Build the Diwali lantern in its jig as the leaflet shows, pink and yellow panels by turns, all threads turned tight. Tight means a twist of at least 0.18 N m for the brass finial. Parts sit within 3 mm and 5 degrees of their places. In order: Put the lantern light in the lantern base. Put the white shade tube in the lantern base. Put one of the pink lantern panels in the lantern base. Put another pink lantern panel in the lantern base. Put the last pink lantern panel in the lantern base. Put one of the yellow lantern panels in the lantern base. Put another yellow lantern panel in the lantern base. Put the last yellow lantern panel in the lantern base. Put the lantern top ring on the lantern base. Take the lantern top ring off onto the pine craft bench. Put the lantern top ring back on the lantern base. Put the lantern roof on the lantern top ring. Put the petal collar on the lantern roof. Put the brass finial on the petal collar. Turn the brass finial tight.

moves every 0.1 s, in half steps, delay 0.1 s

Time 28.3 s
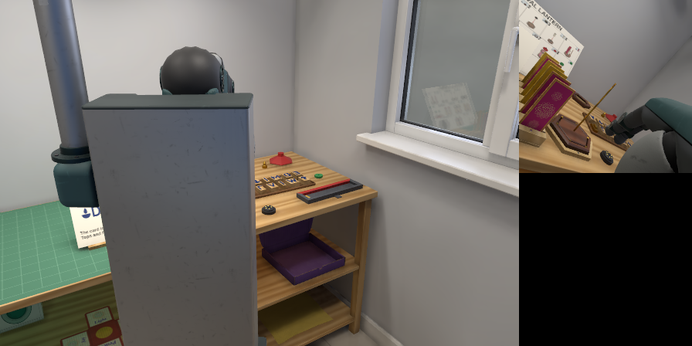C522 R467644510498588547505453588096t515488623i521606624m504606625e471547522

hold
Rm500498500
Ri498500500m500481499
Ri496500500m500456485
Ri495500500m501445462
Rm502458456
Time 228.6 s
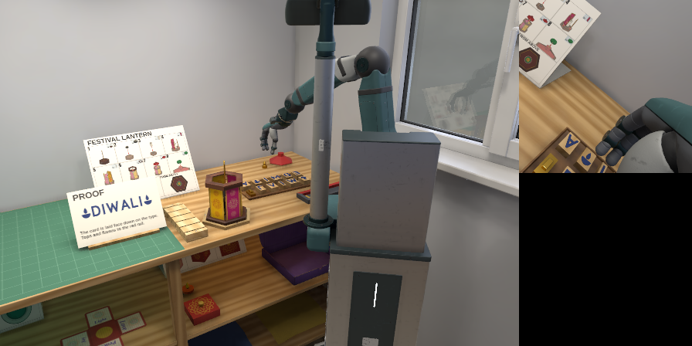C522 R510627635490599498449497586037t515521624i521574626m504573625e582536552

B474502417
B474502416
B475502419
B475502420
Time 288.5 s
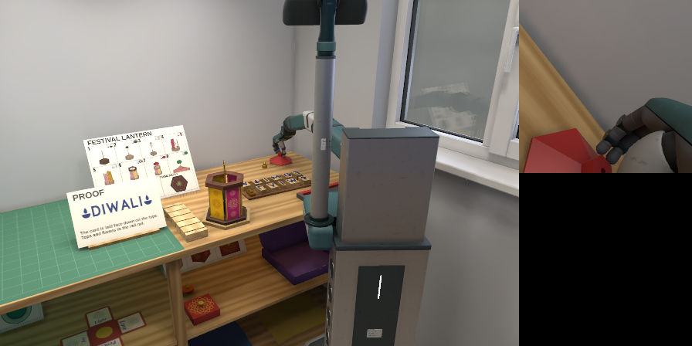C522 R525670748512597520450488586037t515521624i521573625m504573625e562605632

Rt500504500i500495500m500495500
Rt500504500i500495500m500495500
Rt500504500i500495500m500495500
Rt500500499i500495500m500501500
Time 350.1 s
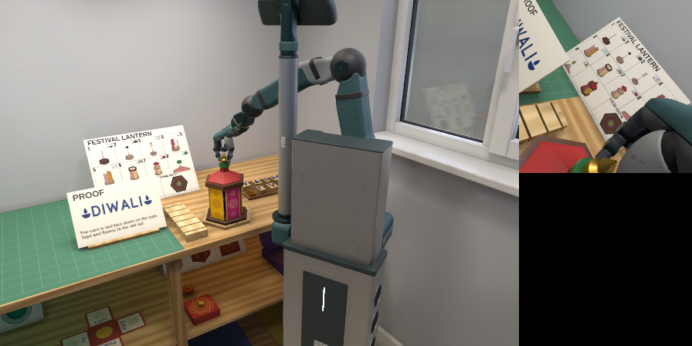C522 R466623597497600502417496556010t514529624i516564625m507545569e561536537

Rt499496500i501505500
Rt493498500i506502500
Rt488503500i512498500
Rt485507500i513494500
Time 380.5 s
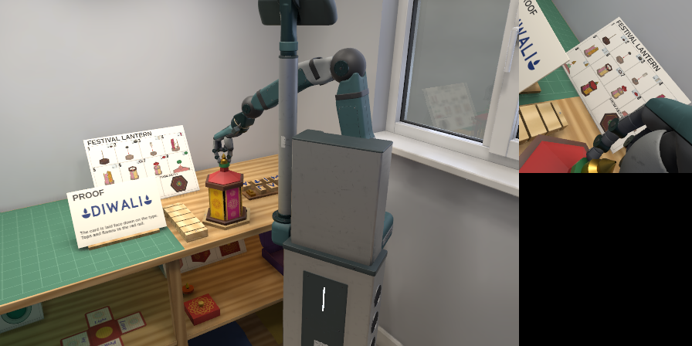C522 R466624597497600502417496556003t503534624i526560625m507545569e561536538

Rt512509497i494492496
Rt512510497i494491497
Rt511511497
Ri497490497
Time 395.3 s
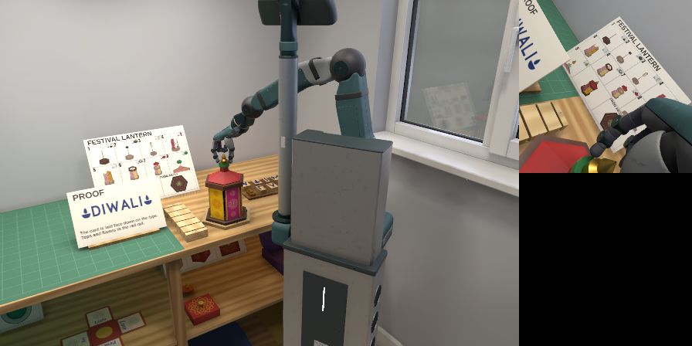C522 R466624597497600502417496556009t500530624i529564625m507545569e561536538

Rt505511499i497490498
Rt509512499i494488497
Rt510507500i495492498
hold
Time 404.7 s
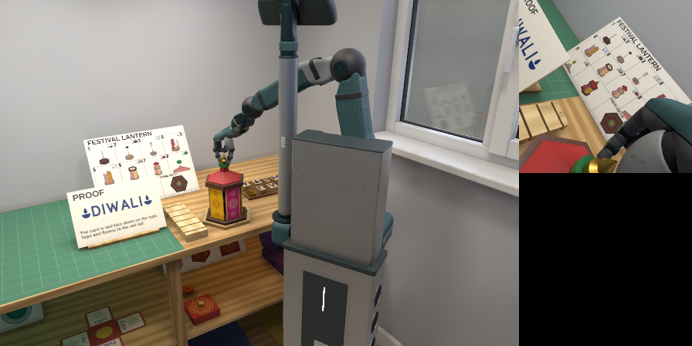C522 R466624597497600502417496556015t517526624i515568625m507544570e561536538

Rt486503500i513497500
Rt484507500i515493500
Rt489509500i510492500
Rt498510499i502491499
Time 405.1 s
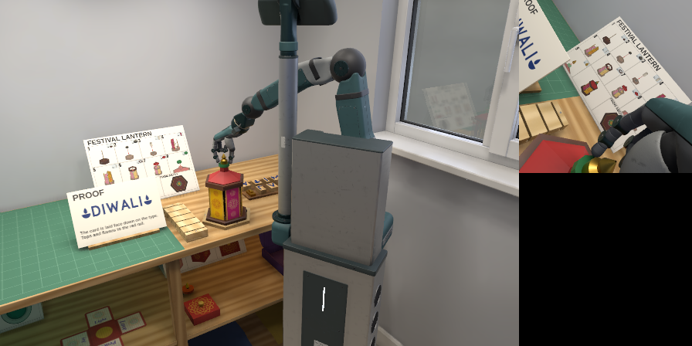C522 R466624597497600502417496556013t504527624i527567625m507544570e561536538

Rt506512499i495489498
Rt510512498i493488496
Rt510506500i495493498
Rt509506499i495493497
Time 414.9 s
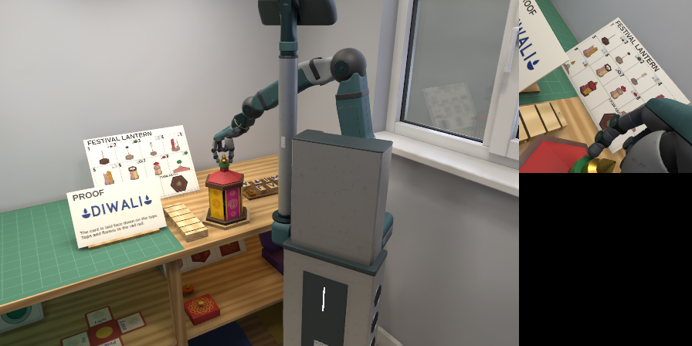C522 R466624597496600503417495556008t500531624i529564625m506543567e561536537

Rt510512499i494488497m500500501
Rt511507499i495492497
Ri495493497m500500501
Rt510507499i494493497
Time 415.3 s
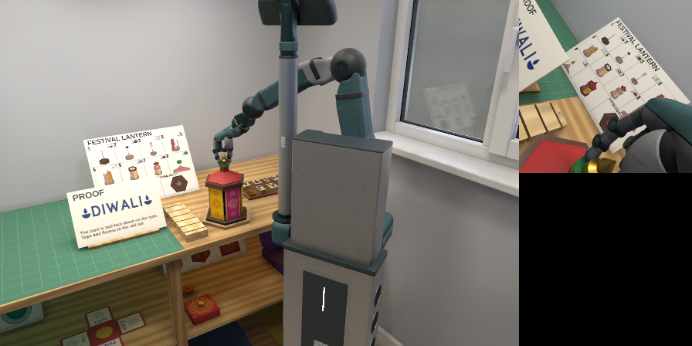C522 R467624597496600503417495556000t502536625i528558625m506543569e561536537

Rt511507498i494493497
Rt513508498i494493497
Rt514508497i494492496
Rt514509497i494492497
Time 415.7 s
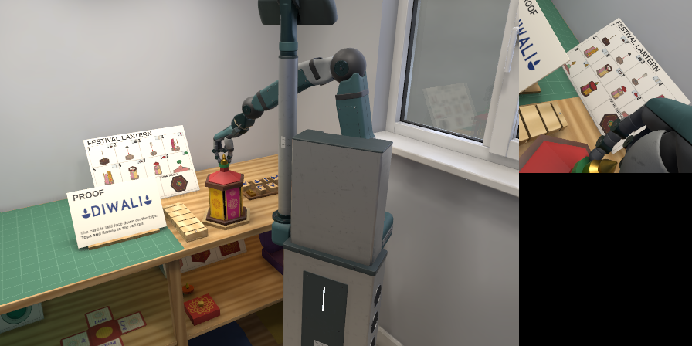C522 R466624596496600503417495555004t503533624i523561625m506543569e561536537

Rt515510497m500500501
hold
Rt512499501i497503500
Rt512496501i497506500
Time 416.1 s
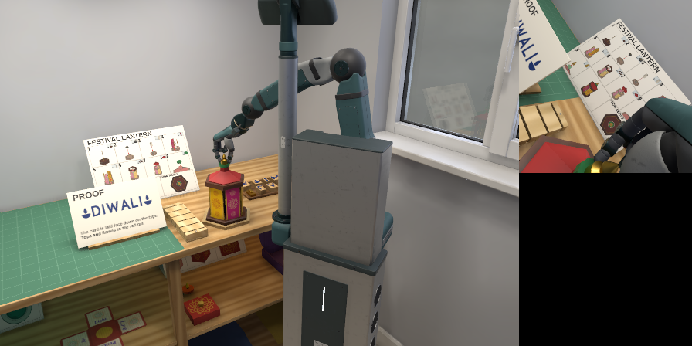C522 R466624596496600503417495555007t505530623i518562625m506543570e561536537

Rt509496500i498506500
Rt499498500i502503500
Rt490500500i508500500
Rt485505500i514495500
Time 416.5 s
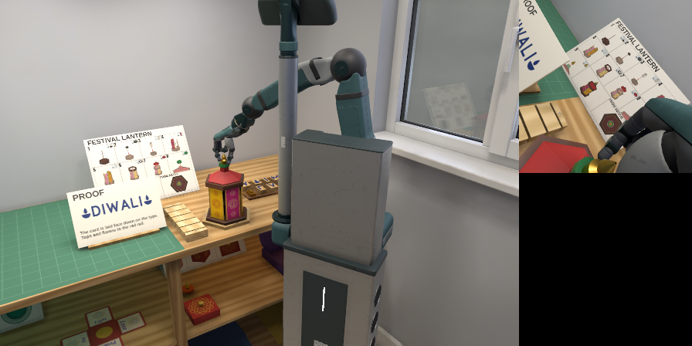C522 R466624597496600503417495556015t516526624i516569625m506543570e561536537

Rt485508500i513493500
Rt493509500i507492500
Rt503510499i499490498
Rt509512499i494488497
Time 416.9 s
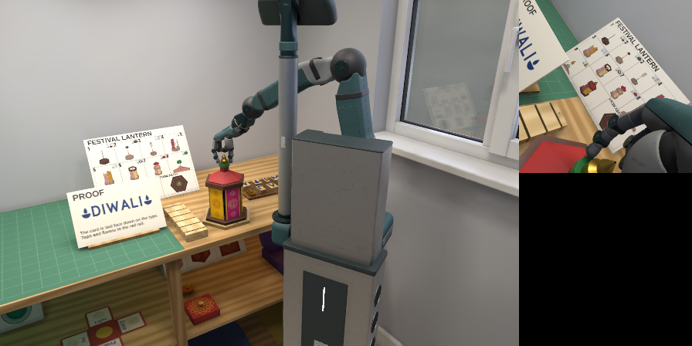C522 R466624597496600503417495556006t499532625i531562625m506543570e561536537

Rt511508499i494491497
hold
Rt511507499i495492497
Rt511508498i494492497
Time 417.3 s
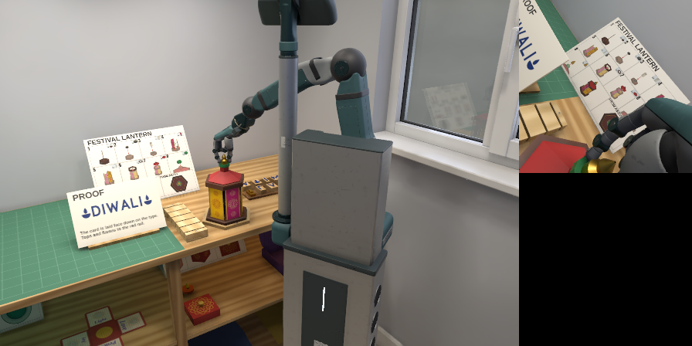C522 R466624597496600503417495556002t502534625i527559625m506543570e561536537

Rt512508498i494493497
Rt513509497i494492496
Rt514509497i494492496
Rt514510497i495491497
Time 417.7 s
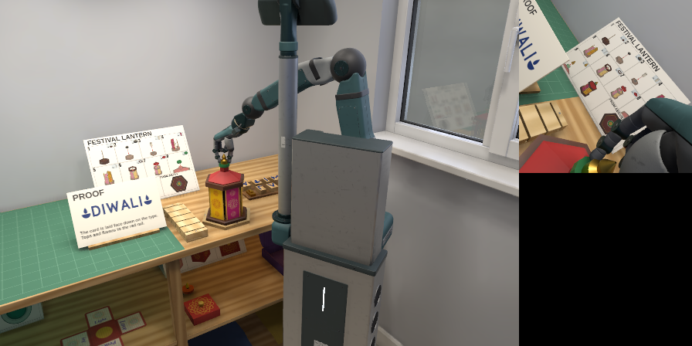C522 R466624597496600503417495556005t504533624i522561625m506543570e561536538

hold
Rt509512497
Rt509507498i499495498
Rt509499500i497502500
Rt509495500i497506500
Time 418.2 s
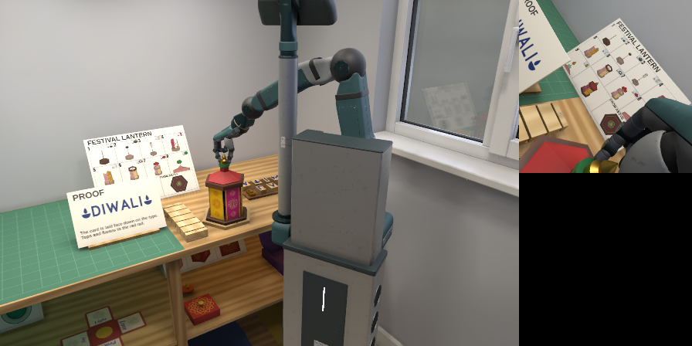C522 R466624596496600503417495555008t507530624i517563625m506543570e561536537

hold
hold
Rt500499500
Ri501501500
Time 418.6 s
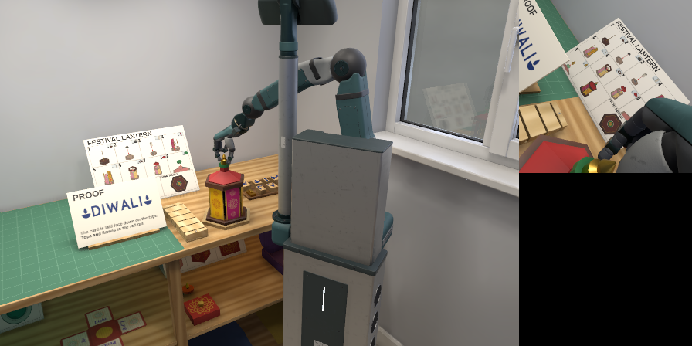C522 R466624597496600503417495556016t516525624i515569625m506543570e561536537

Ri500499500
Ri501500500m500500502
Rt499500500
Rt499498500i500502500m500500502
Rm500500502
R502500499m500500502
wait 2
Rt500501500i500499500
Rt500504500i500495500
hold
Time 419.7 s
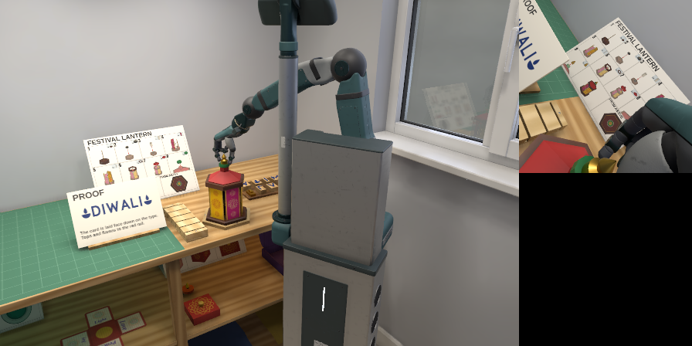C522 R467624597496600503417495556018t515524624i515570625m506543574e561536537

Rt500504500i500495500
Rt500503500i500495500
Rt500503501i500499500
Rt500499500i500498499
Rt500503499i501495498
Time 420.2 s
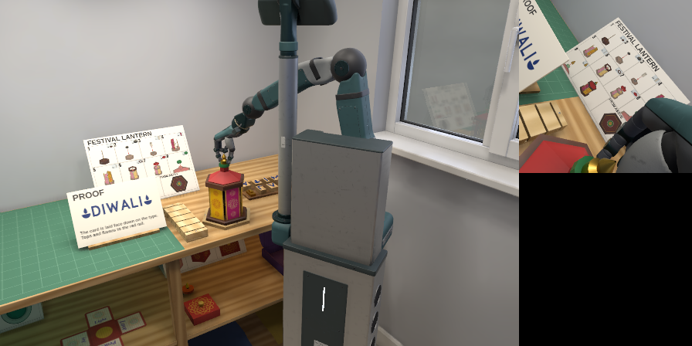C522 R467624597496600503417495556012t515528625i515566626m506543574e561536537

Rt500507498i501490498m500500497
Rt500509497i501488497
Rm500500497
Rt500509498m500500497
Ri502489497m500500497
Rm500500497
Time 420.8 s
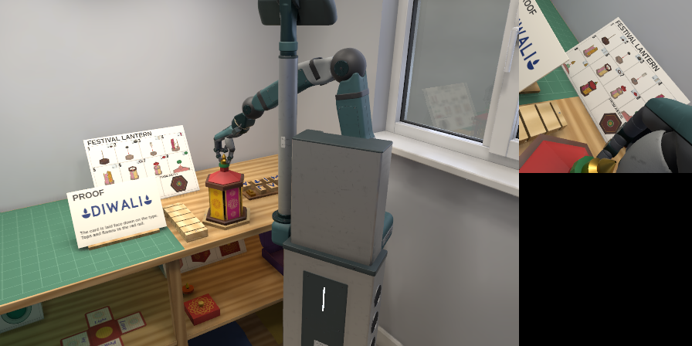C522 R467624597496600503417495556010t516529624i515564625m506544570e561536537

Rm500500497
hold
Rm500500497
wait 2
Rm500501498
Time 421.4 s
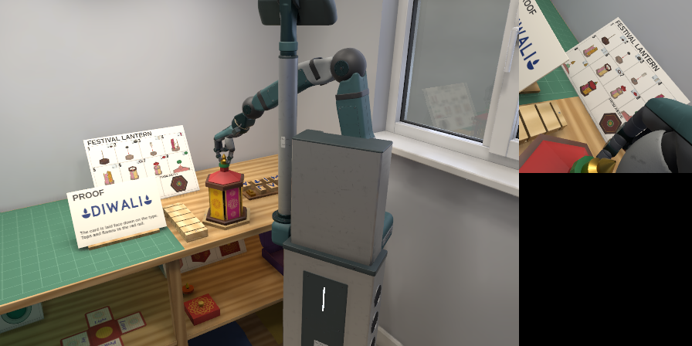C522 R467624597496600503417495556010t516529624i515564625m507544565e561536537

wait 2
Ri501491498m500500501
Rt500499500i500501500m500499502
Rt500495500i501505500m500499503
Rt496496500i505504500m500500503
Rt489499500i510500500m500500503
Rt485505500i513495500
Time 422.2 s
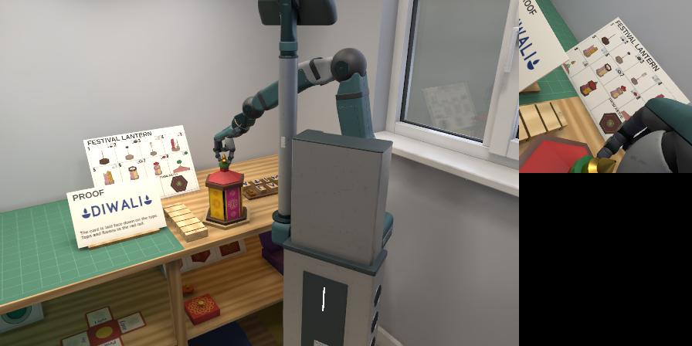C522 R467624597496600503417495556016t514525624i518569625m507544566e561536537

Rt487507500i512493500m500500502
Rt494509500i505492499
Rt503510499i498490498m500500502
Rt509512499i494488497
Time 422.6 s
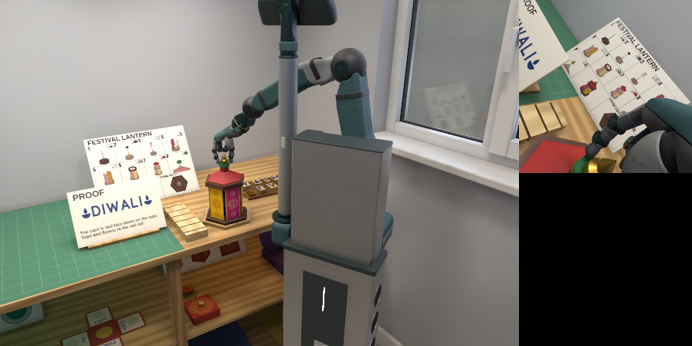C522 R467624597496600503417495556006t499531624i531562625m507544569e561536537

Rt511508500i494491498
Rt510507499
Rt510507499i494492497
Rt510507498i494492496
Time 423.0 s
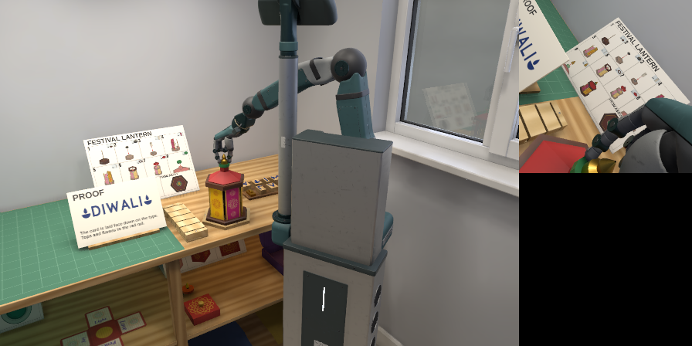C522 R467624597496600503417495556002t503534625i528559626m507544570e561536537

Rt511507497i493492496
Rt513508497i494492496m500500501
Rt513508497i494491497
Rt513510497i495491497
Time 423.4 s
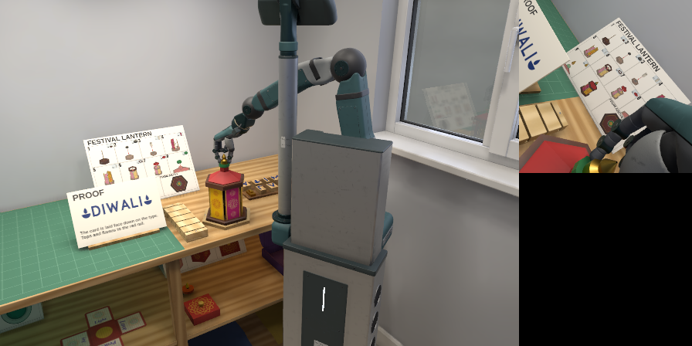C522 R466624596496600503417495555006t506532624i522561625m507544570e561536537

Rt512511497i496490497
Rt509498500i496502500
Rt509496500i497504500
Rt507495500i498505500
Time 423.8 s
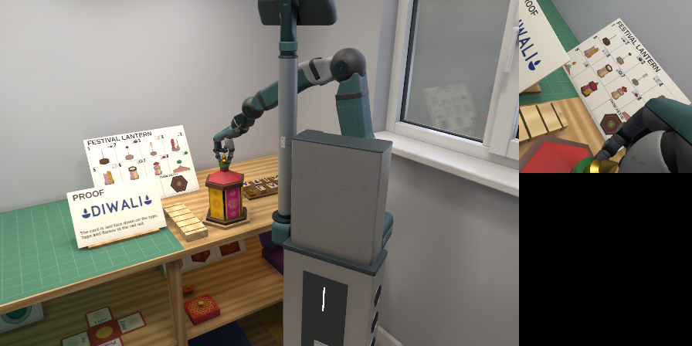C522 R466624596496600503417495555009t511529624i516564626m507544571e561536537

Rt500497500i501503500
Rt491499500i507501499
Rt485503500i513497500
Rt484507500i515493500
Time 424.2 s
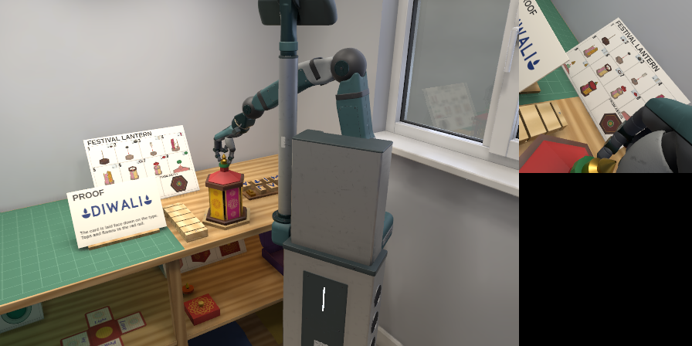C522 R467624597496600503417495556016t514525624i517568626m507544571e561536537

R500500500t490508500i509492500
Rt499510500i501491499
Rt507512499i495489497
Rt510512499i494488497
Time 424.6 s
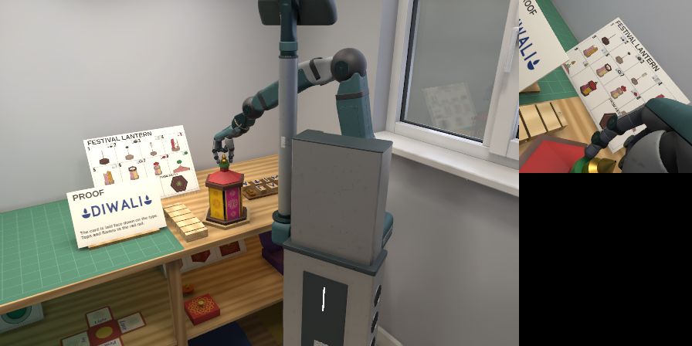C522 R467624597496600503417495556002t500534624i530559625m507544571e561536537

Rt510507500i495492498
Rt510506499
Rt510507499i494493497
Rt511507498
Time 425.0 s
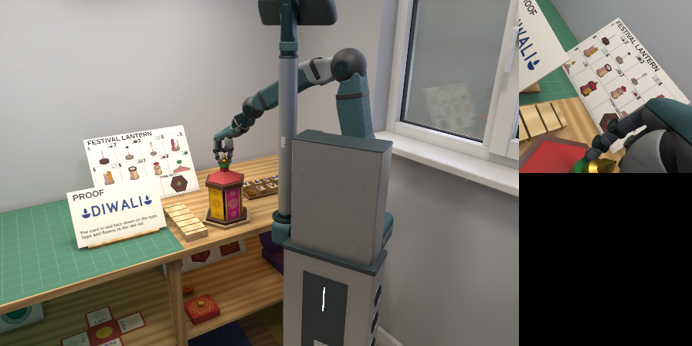C522 R467624597496600503417495556002t503534625i528558626m507544571e561536537

Rt511508497i494493496
Rt512508497i494492496
Rt511509497
Ri495492497
